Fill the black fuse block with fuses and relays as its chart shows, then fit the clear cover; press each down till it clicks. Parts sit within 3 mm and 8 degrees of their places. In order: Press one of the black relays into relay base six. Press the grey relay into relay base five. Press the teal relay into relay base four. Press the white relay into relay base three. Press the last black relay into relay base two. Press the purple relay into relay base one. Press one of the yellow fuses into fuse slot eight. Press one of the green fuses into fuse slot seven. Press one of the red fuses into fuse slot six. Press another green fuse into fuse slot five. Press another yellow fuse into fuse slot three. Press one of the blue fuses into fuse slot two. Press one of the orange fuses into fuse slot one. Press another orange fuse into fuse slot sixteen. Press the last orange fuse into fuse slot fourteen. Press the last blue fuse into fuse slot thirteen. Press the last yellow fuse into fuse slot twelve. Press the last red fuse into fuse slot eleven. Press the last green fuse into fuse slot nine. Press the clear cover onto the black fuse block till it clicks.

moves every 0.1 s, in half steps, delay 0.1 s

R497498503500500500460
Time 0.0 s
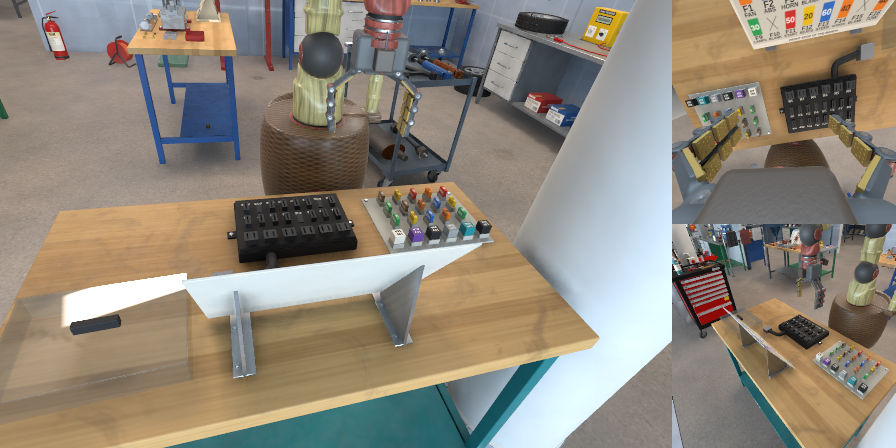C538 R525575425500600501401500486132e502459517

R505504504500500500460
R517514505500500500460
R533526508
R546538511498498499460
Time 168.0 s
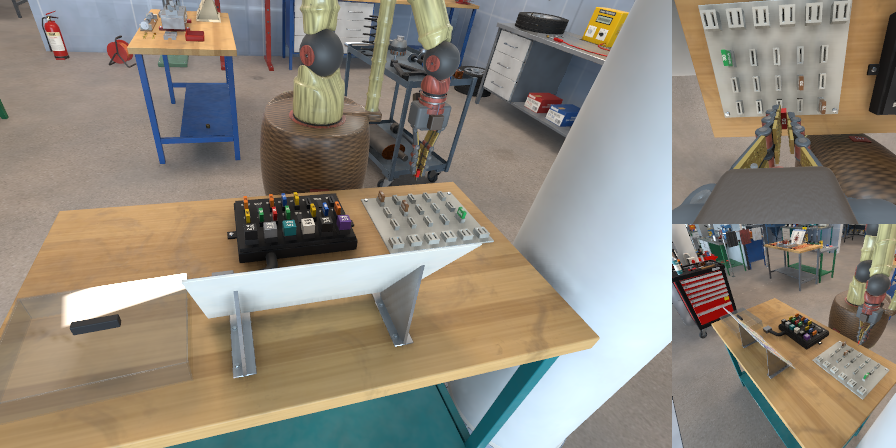C538 R563620476502600500404502474008e514466520

R387498465
R386500463
R386500463499500504500
R386500463
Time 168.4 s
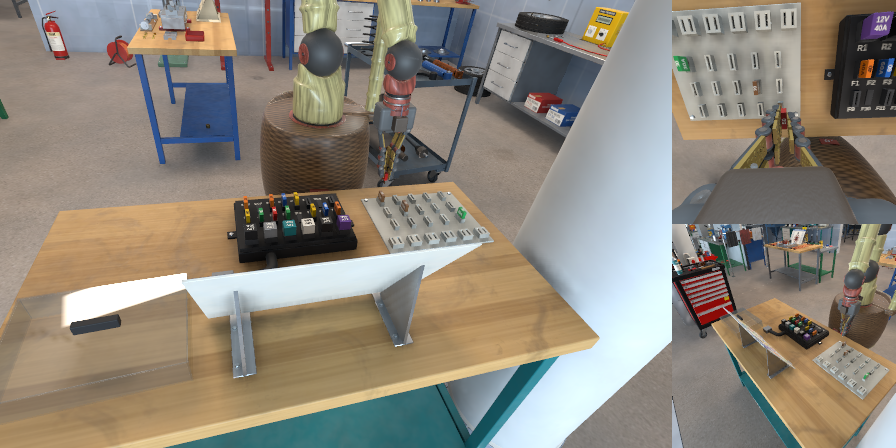C538 R540620468502600501404502474008e506465520

R387500465
R387500465
R387498465
R388500463
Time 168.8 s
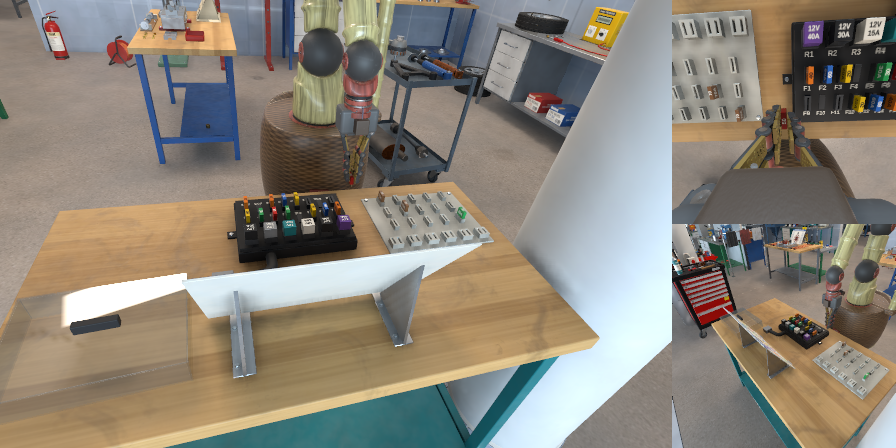C538 R517620459502600501404502474008e500465518

R400510468
R418520476
R448526484
R474526493
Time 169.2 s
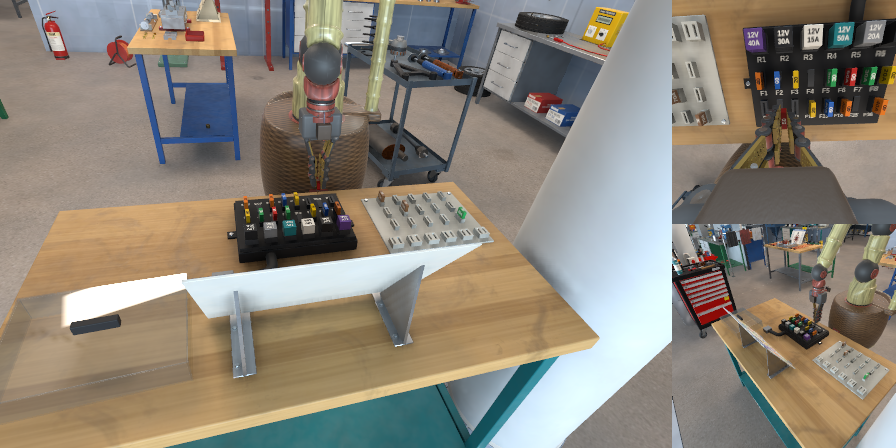C538 R498623453502600500404502474008e496467511

R490518499
hold
R499498502499500502500
hold
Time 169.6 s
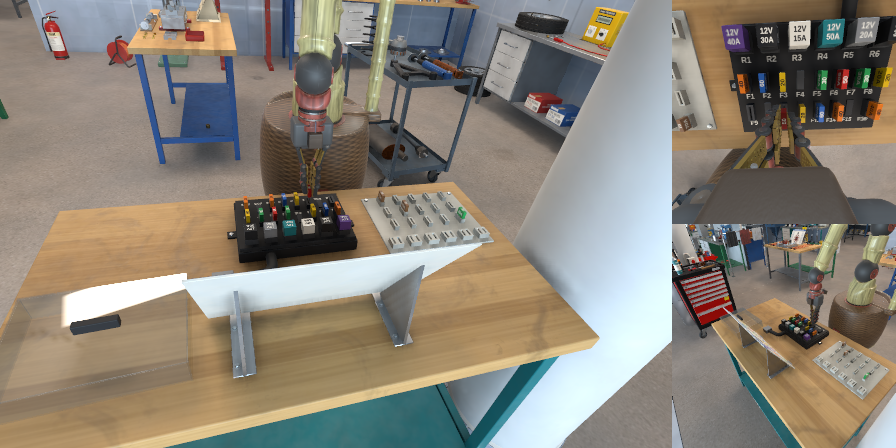C538 R496626452501600500404501474008e496468509

hold
R499502502
R499508502
R499512502
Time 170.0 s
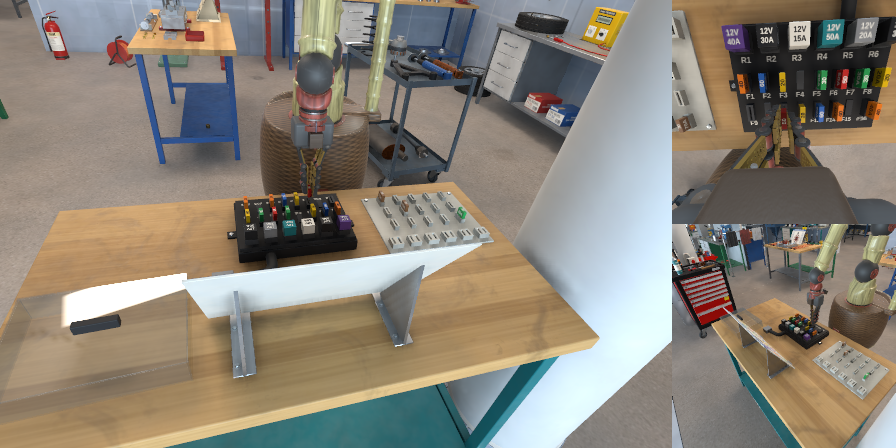C538 R496627452500600500404500474008e496469508

R497512500
R499514502
R497518503
R499524502
